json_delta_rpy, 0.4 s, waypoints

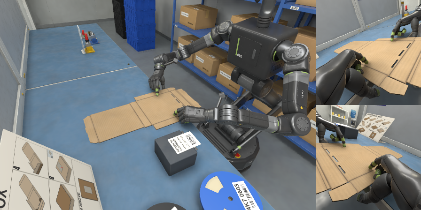R 595 -108 797, 9 54 -84, 77 50 40, 52, tips 15 1 124, 15 93 125, 6 44 74, -10 40 66, -21 39 60. L 594 122 797, 9 -53 -84, -77 50 -40, 53, tips 15 0 125, 15 -92 126, 6 -44 74, -10 -40 66, -21 -39 59. Base. Camera 1010 629 1386, -37 -69 -62, -89 46 2

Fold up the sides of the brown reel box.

{"right": {"position": {"x": 6.0, "y": 5.3, "z": 3.3}, "rotation": {"roll": -5.1, "pitch": 8.0, "yaw": -9.6}, "grip": 0.54, "thumb": {"thumb_x": 0.0, "thumb_y": 0.1, "thumb_z": 0.0}, "index": {"index_x": 0.0, "index_y": 0.2, "index_z": 0.0}, "middle": {"middle_x": 0.0, "middle_y": -0.1, "middle_z": 0.0}, "ring": {"ring_x": -0.1, "ring_y": 0.0, "ring_z": 0.1}, "little": {"little_x": 0.7, "little_y": 0.0, "little_z": 0.1}}, "left": {"position": {"x": 6.5, "y": -5.9, "z": 3.4}, "rotation": {"roll": 4.8, "pitch": 8.0, "yaw": 9.7}, "grip": 0.54, "thumb": {"thumb_x": 0.3, "thumb_y": -2.2, "thumb_z": 0.4}, "index": {"index_x": -0.4, "index_y": 1.7, "index_z": -0.1}, "ring": {"ring_x": 0.0, "ring_y": 0.0, "ring_z": 0.2}, "little": {"little_x": 0.3, "little_y": 0.0, "little_z": 0.0}}, "base": {"forward": 0.2, "left": -0.1, "turn_left": 0.0}}
